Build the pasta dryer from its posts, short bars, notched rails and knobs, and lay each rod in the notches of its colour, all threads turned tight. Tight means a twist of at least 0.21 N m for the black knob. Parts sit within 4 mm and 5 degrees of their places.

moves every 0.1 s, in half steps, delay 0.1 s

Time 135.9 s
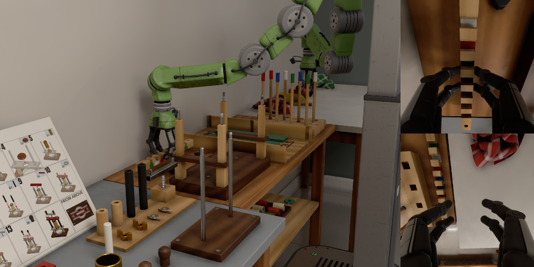C515 R624597805500600501549500587054t519465647i518535647m482535647r482465647e638559733 L468620638500600500587500451017t518516646i518483646m482483646r482517645e543543635

L502412499
L500418500
L500430500
L500448500
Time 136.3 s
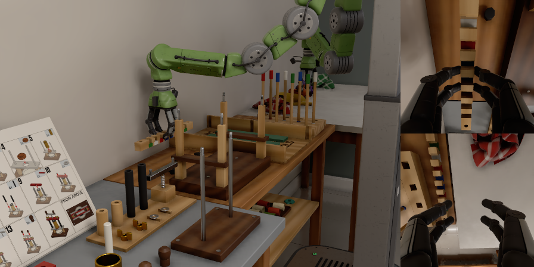C515 R624597805500600501549500587054t519465647i518535647m482535647r482465647e638559733 L468603638499600500587501451017t518516646i518483646m482483646r482517645e545542635

L502464499
L502480499
hold
hold
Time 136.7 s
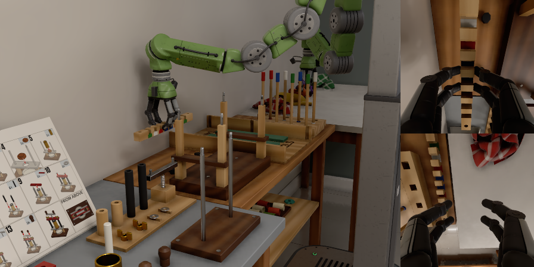C515 R624597805500600501549500587054t519465647i518535647m482535647r482465647e638559733 L467596638500600500587500451017t518516646i518483646m482483646r482517645e545540635

hold
B496500500
B483502500
B467504499
B457505499
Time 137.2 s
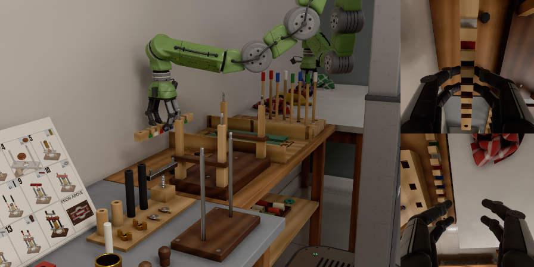C515 R625597804500600500549500587054t519465647i518535647m482535647r482465647e640559731 L468597637501600500587499451017t518516646i518483646m482483646r482517645e546540634

B457504500
B467503500
B483502500
hold
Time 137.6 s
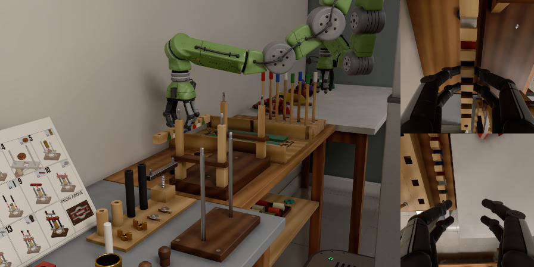C515 R642596792499600501550499587054t519465647i518535647m482535647r482465647e654559721 L485595625499600501587501451017t518516646i518483646m482483646r482517645e561540624

hold
hold
hold
L514490492
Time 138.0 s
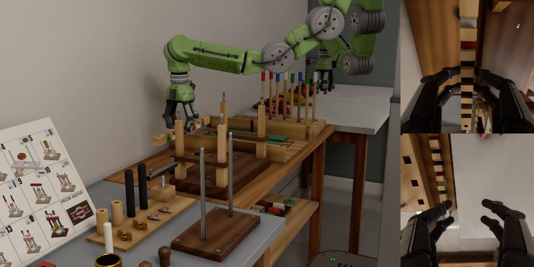C515 R639598794501600500549500587054t519465647i518535647m482535647r482465647e654559722 L482597627501600500587499451017t518516646i518483646m482483646r482517645e560540624

hold
hold
hold
hold
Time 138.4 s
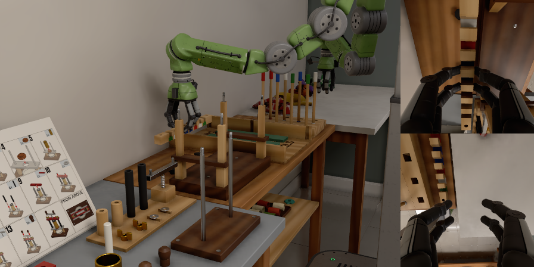C515 R641597793499600501550500587054t519465647i518535647m482535647r482465647e655559721 L485596626500600500587500451017t518516646i518483646m482483646r482517645e561540623

hold
L501478502502498499500
L506452501502494499500
L504428502502492499500
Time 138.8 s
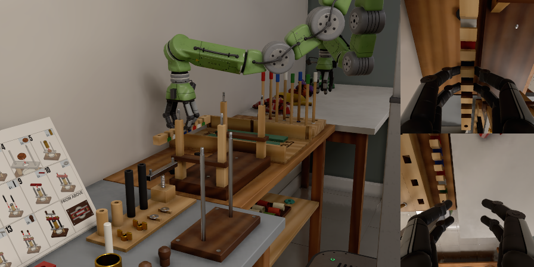C515 R640597794500600500549500587054t519465647i518535647m482535647r482465647e655559721 L483595627501600500588499452017t518516646i518483646m482483646r482517645e560540624

L502416506502492496500
L500404510502494496500
R500500500 L501402507
Re498500501 L512408496500502500500e497444500
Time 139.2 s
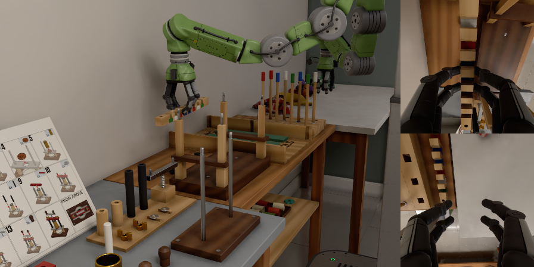C515 R641597793500600501550500587054t519465647i518535647m482535647r482465647e655559721 L484578628502600502590499456017t518516646i518483646m482483646r482517645e558534624

Re500502500 L525422483498504501500e516444495
L539450469498506501500e534460491
Re500496500 L544476465498508501500e540476489
L533498471497506500500e532490492
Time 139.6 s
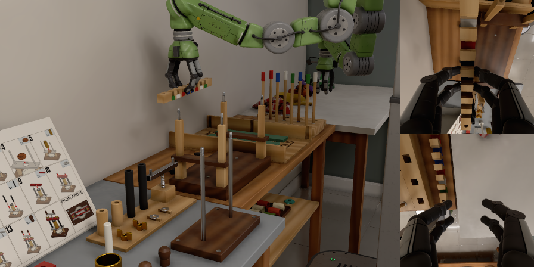C515 R640597793500600500549500587054t519465647i518535647m482535647r482465647e655559721 L488563625501600501589500454017t518516646i518483646m482483646r482517645e561524623

Re498502501 L519508485499504498500e516496498
L506508495e507498499
Le503498500
hold
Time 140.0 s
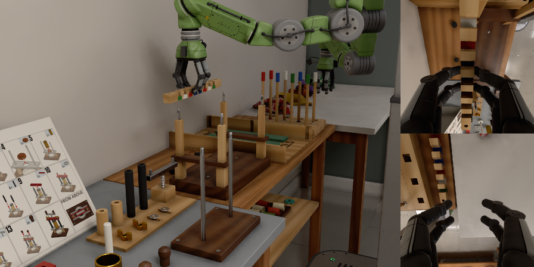C515 R641597793500600500549500587054t519465647i518535647m482535647r482465647e655558721 L493564621501600500587499451017t518516646i518483646m482483646r482517645e566523622

hold
hold
L503498498
hold
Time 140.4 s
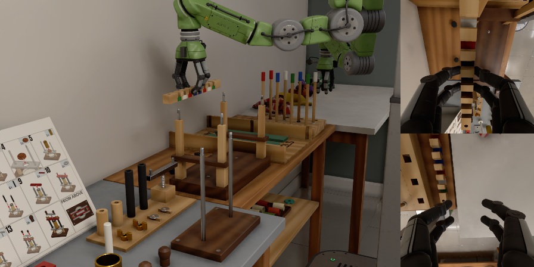C515 R640597793500600501549500587054t519465647i518535647m482535647r482465647e655558721 L493564621501600500587499451017t518516646i518483646m482483646r482517645e566523622

hold
hold
L511498494502500503500
L521500488504500505500
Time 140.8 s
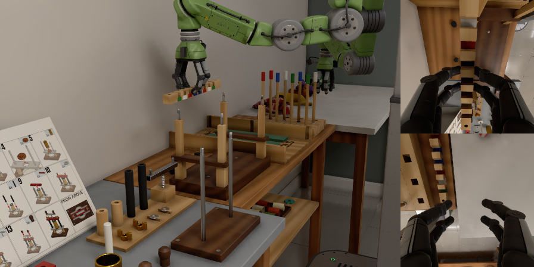C515 R640597793500600501549500587054t519465647i518535647m482535647r482465647e655558721 L493564621501600500587499451017t518516646i518483646m482483646r482517645e566523622

L529500482507500505500
L529500482508500507500
L524500486507500505500
L520502489505500503500
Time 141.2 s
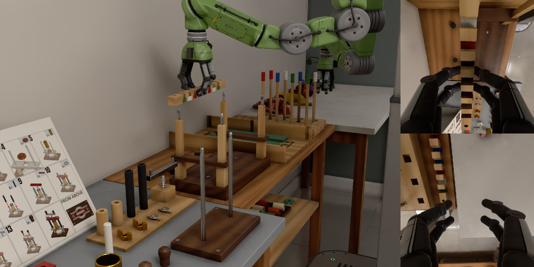C515 R641597793500600501549500587054t519465647i518535647m482535647r482465647e655558721 L497564618497600504587505451017t518516646i518483646m482483646r482517645e572526620

L511502494
L505506496
L502508499
L502510499
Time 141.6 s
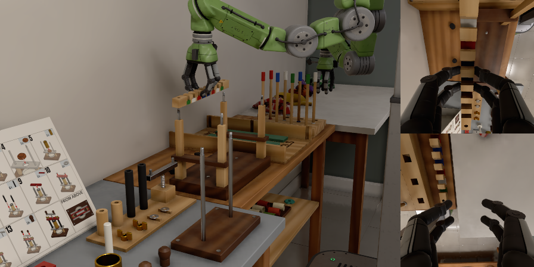C515 R640597793500600501549500587054t519465647i518535647m482535647r482465647e655558721 L500565617495600507587507452017t518516646i518483646m482483646r482517645e575528619

L503510498
L503510498
L504510499
L502510499
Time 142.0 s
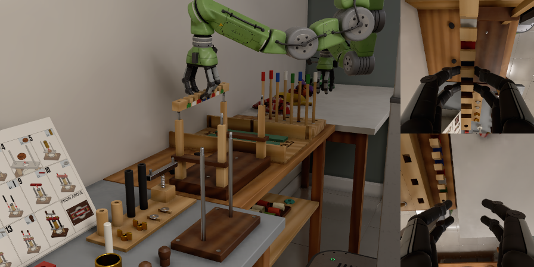C515 R640597793500600501549500587054t519465647i518535647m482535647r482465647e655558721 L500568617495600507587507451017t518516646i518483646m482483646r482517645e575529619

L502512499
L503512498
hold
hold
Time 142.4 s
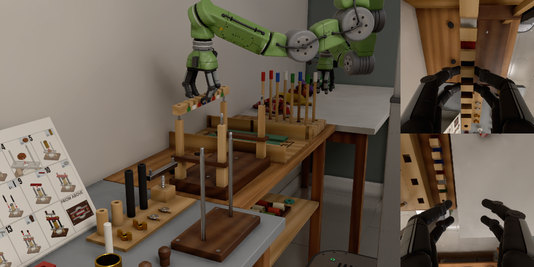C515 R640597793500600501549500587054t519465647i518535647m482535647r482465647e655558721 L500570617495600507587507451017t518516646i518483646m482483646r482517645e576531619

hold
hold
L502504499
L502510499
L502512499
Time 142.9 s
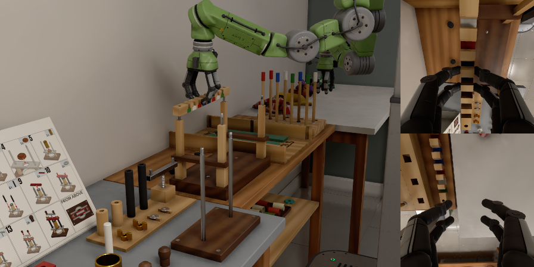C515 R640597793500600501549500587054t519465647i518535647m482535647r482465647e655558721 L500571617495600507587507451017t518516646i518483646m482483646r482517645e576532619

L501510502497500500500
Re500502500 L500510503495500497500e497492505
L500510503492500493500
L500508503493500495500
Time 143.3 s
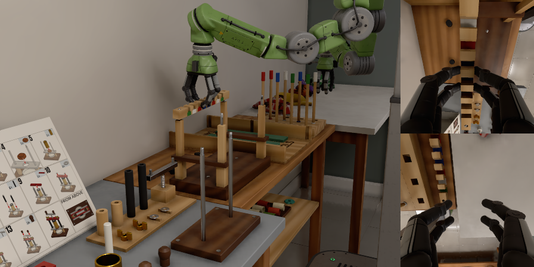C515 R640597793500600501549500587054t519465647i518535647m482535647r482465647e655558721 L500574617496600504587505451017t518516646i518483646m482483646r482517645e576532620

L498506501495500497500
hold
hold
hold
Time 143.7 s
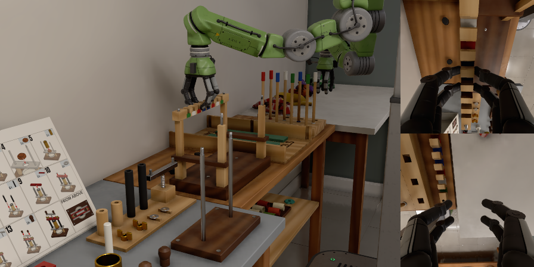C515 R640597793500600500549500587054t519465647i518535647m482535647r482465647e655558721 L499575617500600500587500451017t518516646i518483646m482483646r482517645e574531620

hold
hold
L502500499
hold
L503500498
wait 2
Lt500478490i500533483m500532483r500469484
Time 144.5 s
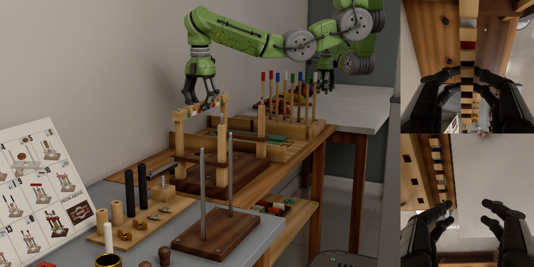C515 R640597793500600500549500587054t519465647i518535647m482535647r482465647e655558721 L499575617500600501587501451018t518517646i518483646m482483646r482517646e574531620

Lt500492497i500512496m500512496r500489496
Lt500501500i500500501m500500501r500500501
L502502499t500501500i500499500m500499500r500501500
Lt500501500i500499500m500499500r500501500
Lt500502499i500498499m500498499r500501499
Lt500505500i500495500m500495500r500504500
Lt500506500i500494500m500494500r500506500
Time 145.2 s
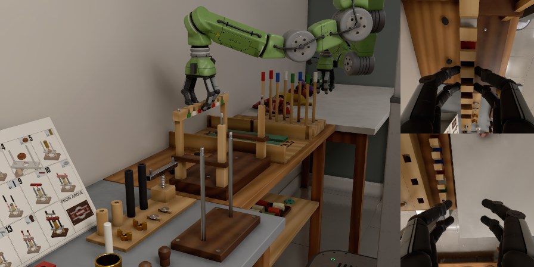C515 R640597793500600500549500587054t519465647i518535647m482535647r482465647e655558721 L499576617500600501587500451023t518520646i518480647m482480646r482519646e574531620

Lt500504501i500496500m500496500
Lm500498500r500503500
hold
hold
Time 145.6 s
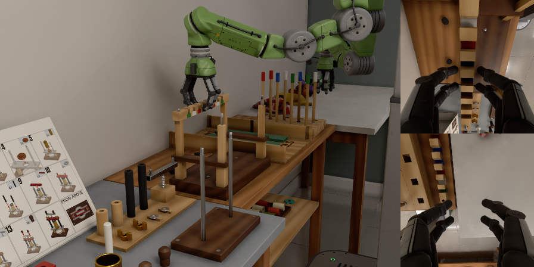C515 R640597793500600501549500587054t519465647i518535647m482535647r482465647e655558721 L499576617500600501587501451034t518525646i518475646m482475646r482525646e574531620

R497500500500486500500 L502480499
R494502499500472500500t500501500i500499500 L502462499
R492502499500464500500 L504460489
R492502499498462501500 L510472474
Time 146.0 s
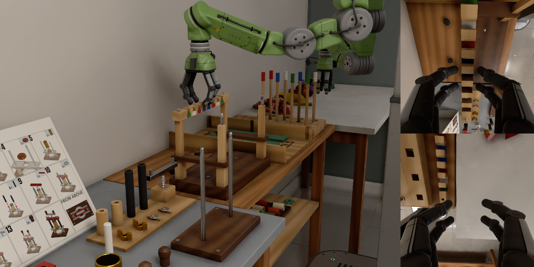C515 R639597793500600500538500593054t519465647i518535647m482535647r482465647e654558721 L499571617499600501587501451034t518525646i518475646m482475646r482525646e574529620

R492502499498460501500 L514476450
R492502499500460500500m500499500r500501500 L518474429
R490502497500460500500 L523470413
R489502499500460500500 L525468403
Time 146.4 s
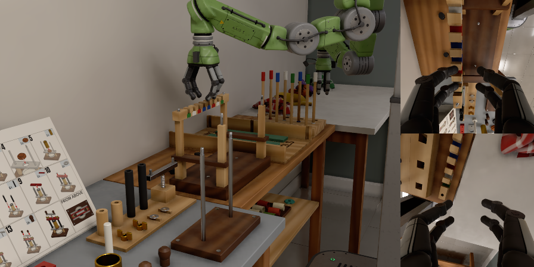C515 R637598793500600500509500600053t519466647i518535647m482535647r482465647e654558722 L502565605499600501587501451034t518525646i518475646m482475646r482525646e575526617

R490502500500460500500 L526466398
R490502500500460500500t500501500i500499500m500499500r500501500 L525466399499498498500
R490502500500460503500 L523466400
R492502499500460503500 L525468399500496500500
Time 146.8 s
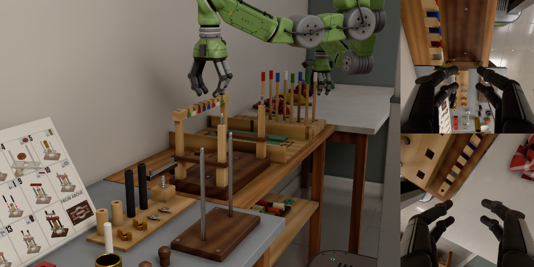C515 R635599793500600499480501598052t519466647i518534647m482534647r482466647e653558722 L507559584500600501588501452034t518525646i518475646m482475646r482525646e576520611

R492502499500462500500 L523472397
R492502499500462500500i500499500r500501500 L520474397497496500500
R490502500500460500500 L520476397
R490502500500460500500 L522478396497496500500
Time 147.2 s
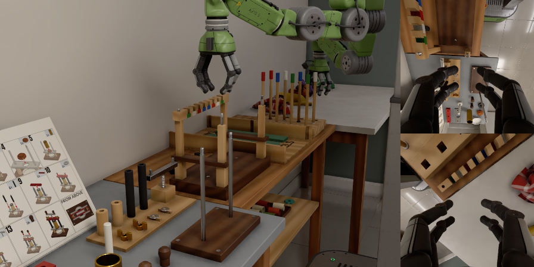C515 R633599793500600499453501588051t519466647i518534647m482534647r482466647e653558723 L511553563500600501589501454034t518525646i518475646m482475646r482525646e574514602

R490502500500462500500 L525480396
R492502499500462500500t500501500i500498500m500498500r500502500e498502501 L525480396498496501500e491470446
R493502501500460500500i500499500m500499500r500501500 L523482397497496500500
R493502501501460502500 L525482399
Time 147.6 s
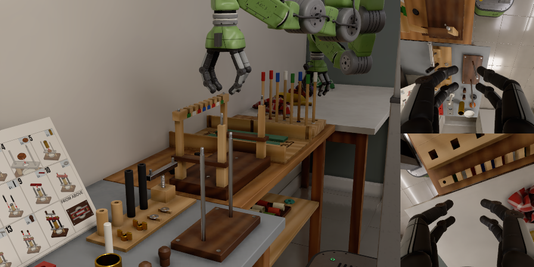C515 R630600793500600499429501571050t519467647i518533647m482533647r482467647e652558723 L516549540500600501590500456034t518525646i518475646m482475646r482525646e572509590

R490502500500460503500 L522482406498498501500
R490504500500462500500 L521484414498498501500
R491504502500462500500 L515488432
R491504502500460500500 L513490452497498500500
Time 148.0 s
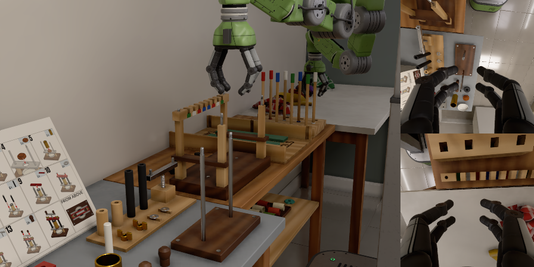C515 R628601793500600499412501547049t519467647i518533647m482533647r482468647e652558724 L520546521500600501591500457034t518525646i518475646m482475646r482525646e569503578

R491502502500460500500 L509492475
R491502502500460500500t500501500i500498500m500498500r500502500
R491504502498462501500i500499500m500499500r500501500
R491504502498462501500
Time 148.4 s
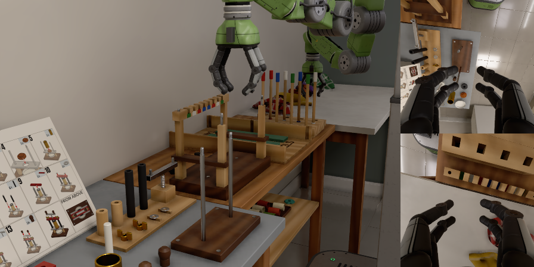C515 R625601794500600499402501520048t519468647i518532647m482532647r482468647e651558725 L521545516501600500591499458034t518525646i518475646m482475646r482525646e569500574

R491504502500460500500
R491502502501460502500
R490502500501460502500
R492504499500460500500
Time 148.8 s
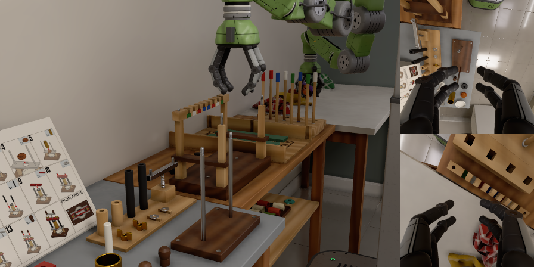C515 R623602794500600499400500491048t519468647i518532647m482532647r482468647e650557725 L521545516501600500591499458034t518525646i518475646m482475646r482525646e569501574

R493504501500462500500 L503498500
R491502502500462500500t500501500i500499500m500499500r500501500
R491502502500460500500
R491504502500460500500
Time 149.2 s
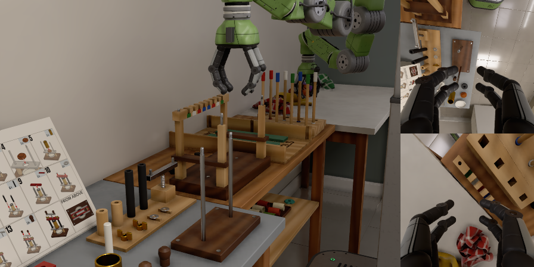C515 R620603794501600499407501463047t519468647i518531647m482531647r482469647e650557726 L521545516501600500591499458034t518525646i518475646m482475646r482525646e568501574

R491504502498462501500
R491504502498462501500t500501500
R491502502501460502500
R491504502501460502500
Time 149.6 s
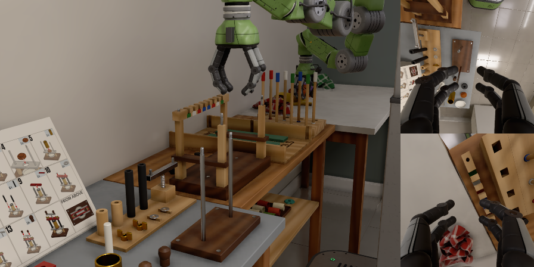C515 R618604794501600499422500437046t519469647i518531647m482531647r482469647e649557727 L521545516501600500591499458034t518525646i518475646m482475646r482525646e568501574

R491504502500460500500
R490502500500462500500i500499500m500499500r500501500
R490502500500462500500
R491504502500460500500
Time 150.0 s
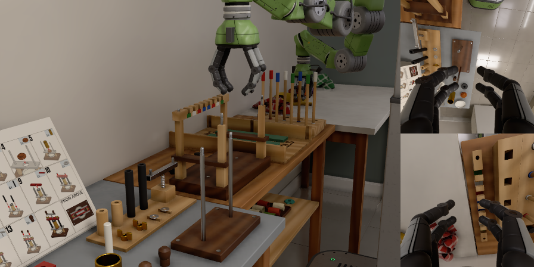C515 R615604794501600499443500418045t519470647i518531647m482531647r482470647e648556727 L521545516501600500591499458034t518525646i518475646m482475646r482525646e569501574

R490504503500460500500
R491504502498460501500t500501500m500499500
R491504502498460501500
R491504502500462500500
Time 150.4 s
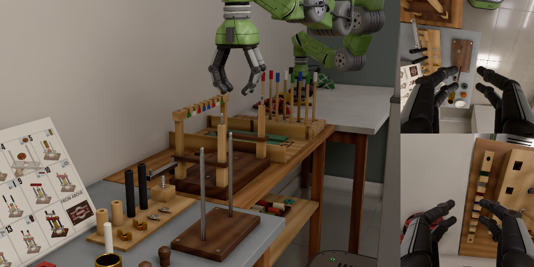C515 R613605795502600499470500405044t519470647i518530647m482530647r482470647e647556728 L521545516501600500591499458034t518525646i518475646m482475646r482525646e569501574

R488504502500462500500
R488504502500460500500i500499500r500501500
R490504503500460500500
R491502502501460502500
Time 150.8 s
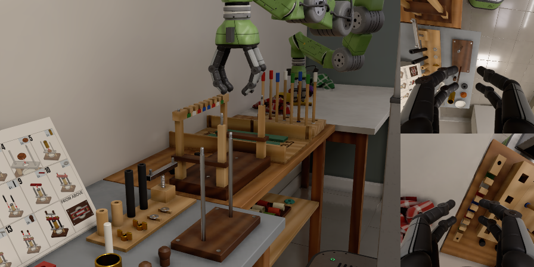C515 R610606795502600499499499400043t519471647i518530647m482530647r482470647e646555729 L521545516501600500591499458034t518525646i518475646m482475646r482525646e569501574

R491502502501462502500
R491504502500462500500t500501500i500499500m500499500r500501500
R490504503500460500500
R488504502498460501500
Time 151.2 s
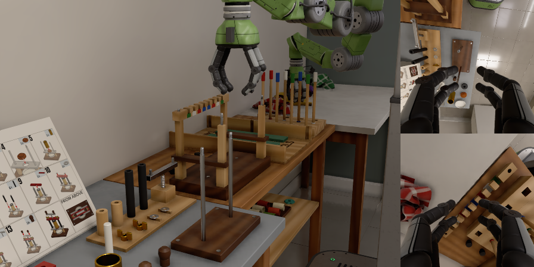C515 R608607795502600500527500404042t519471647i518529647m482529647r482471647e645555729 L521545516500600500591499458034t518525646i518475646m482475646r482525646e569501574

R488504502498462501500
R490504503500462500500m500499500
R490504503500460500500
R491504502500460500500
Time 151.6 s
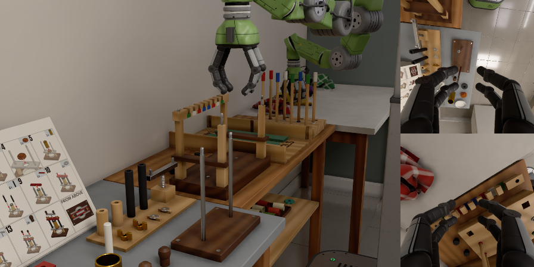C515 R605608796502600500554499416041t519471647i518529647m482528647r482471647e644555730 L521545516501600500591499458034t518525646i518475646m482475646r482525646e569501574

R488504502500462500500
R488504502500460500500t500501500i500499500r500501500
R490504503500460500500
R490504503500462500500
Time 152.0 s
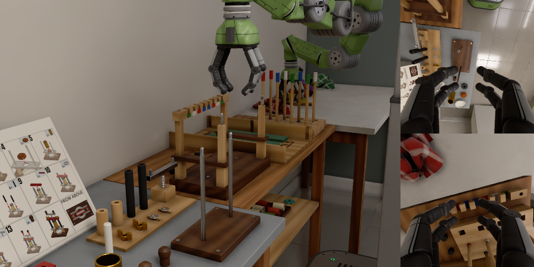C515 R602609796502600501576499435040t519472647i518528647m482528647r482472647e642554731 L521545516501600500591499458034t518525646i518475646m482475646r482525646e569501574

R488504504498462501500
R490506503498460501500i500499500m500499500r500501500
R490504503500460500500
R488504502500460500500
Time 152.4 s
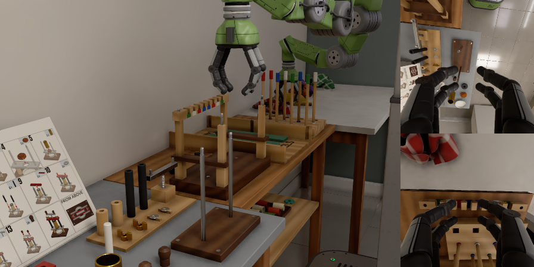C515 R599610796502600500591498459039t519472647i518528647m482528647r482473647e641553732 L521545516501600500591499458034t518525646i518475646m482475646r482525646e569501574

R490504503500460500500
R490506503500460500500t500501500
R490506503498462501500
R488504504498462501500
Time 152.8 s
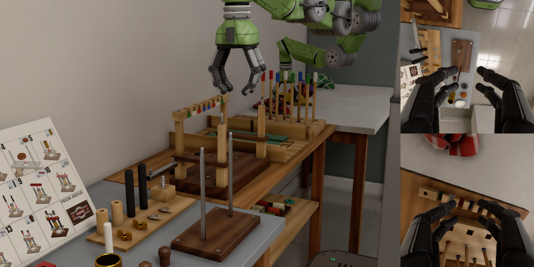C515 R596611797502600501599498488038t519473647i518527647m482527647r482473647e640553733 L521545516501600500591499458034t518525646i518475646m482475646r482525646e569501574

R488504504500460500500
R488504502500460500500i500499500m500499500r500501500
R488504502498462501500
R490506503498462501500
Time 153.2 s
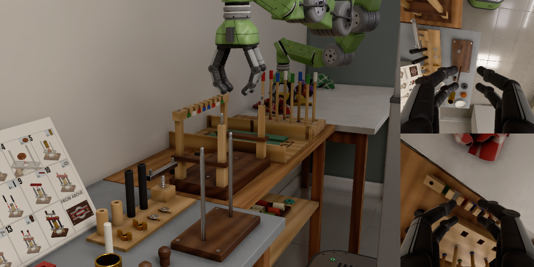C515 R593612797502600501599498517038t519473647i518527647m482527647r482473647e638552735 L521545516501600500591499458034t518525646i518475646m482475646r482525646e569501574

R490506503500460500500
R490506503500460500500t500501500m500499500
R488504504500460503500
R490504503498464501500
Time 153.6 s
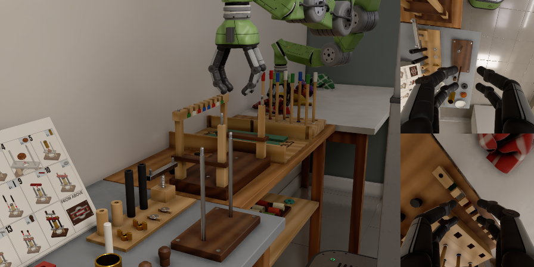C515 R590613798502600501590498545037t519474647i518526647m482526647r482474647e636551736 L521545516501600500591499458034t518525646i518475646m482475646r482525646e569501574

R494502502500478500500
hold
R503500500
hold
hold
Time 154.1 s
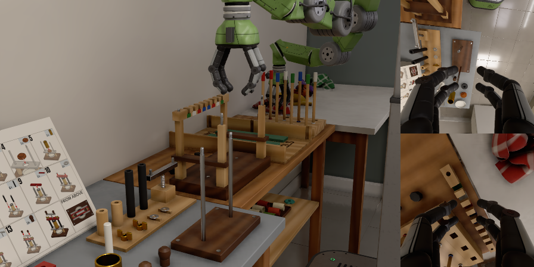C515 R589614798501600501583498556036t519474647i518526647m482526647r482474647e635550737 L521545516501600500591499458034t518525646i518475646m482475646r482525646e569501574

hold
L502498503
R504502502 L504498505
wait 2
R503498500
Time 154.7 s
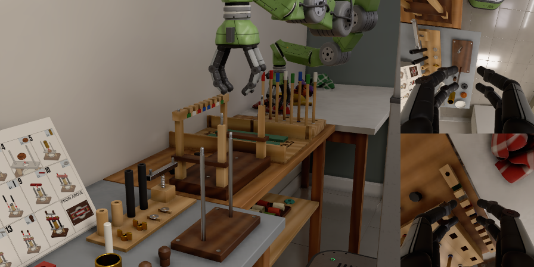C515 R589614799501600501583498556036t519474647i518526647m482526647r482474647e635550737 L521545516500600500591499458034t518525646i518475646m482475646r482525646e569501574

hold
R500500500498490501500
R494504502498474501500
R490504503500464500500i500499500r500501500 L503496500
R488506504500460500500
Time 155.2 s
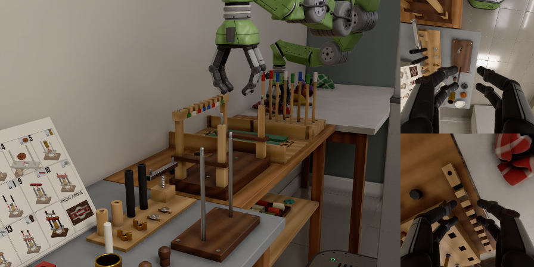C515 R589614799501600500578499563036t519474647i518526647m482526647r482474647e635550737 L521545516501600500591499458034t518525646i518475646m482475646r482525646e569501574

R488504504498460501500
R488504504498462501500
R492510503500470503500
R497522502500482503500
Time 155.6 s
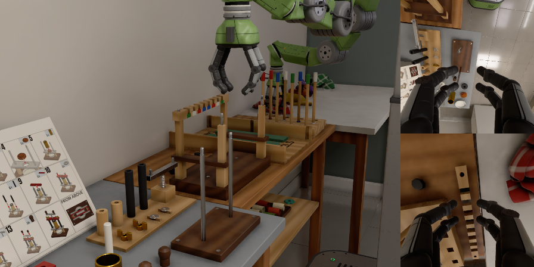C515 R586616799501600500557500582035t519474647i518526647m482526647r482475647e633549739 L521545516501600500591499458034t518525646i518475646m482475646r482525646e569501574

R501524502
R501514502500498500500
hold
hold
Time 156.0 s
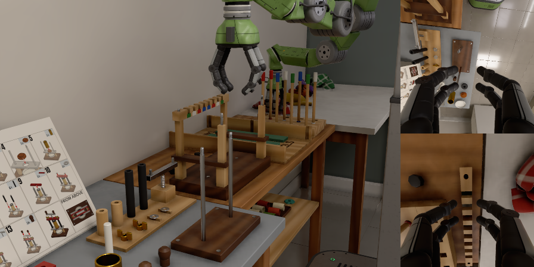C515 R585620800500600500549500587035t519474647i518526647m482526647r482475647e632549740 L521545516501600500591499458034t518525646i518475646m482475646r482525646e569501574

hold
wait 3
R504512499
R508526497501500502500
R506532498
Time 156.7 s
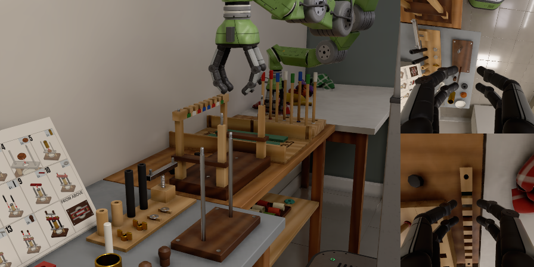C515 R585621799500600500549500587035t519474647i518526647m482526647r482475647e632549740 L521545516500600500591499458034t518525646i518475646m482475646r482525646e569501574

R504528499
R503526500
R503524500
R503514500
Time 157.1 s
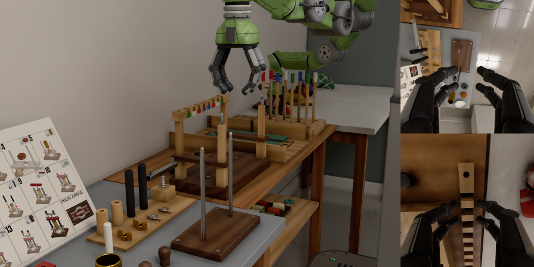C515 R585627799500600500549500587035t519474647i518526647m482526647r482475647e633549740 L521545516501600500591499458034t518525646i518475646m482475646r482525646e569501574

R503504500
hold
Rt500503500i500496500m500497500r500503500
Rt500505500i500494500m500495500r500505500
